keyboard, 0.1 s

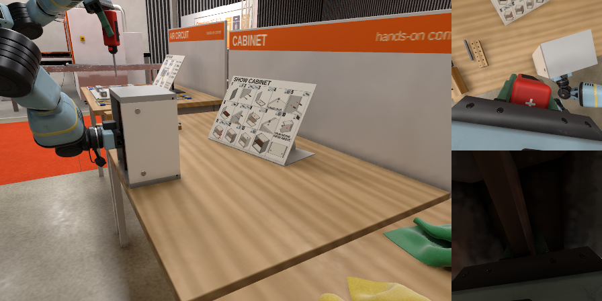R -256 248 872, 88 0 47, -47 0 88, 24. L -379 -48 1048, 35 94 0, -2 1 -100, 42. Base. Camera 1139, 0 33 94, 100 -1 0

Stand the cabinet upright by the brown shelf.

R> a1 x24 L> x10
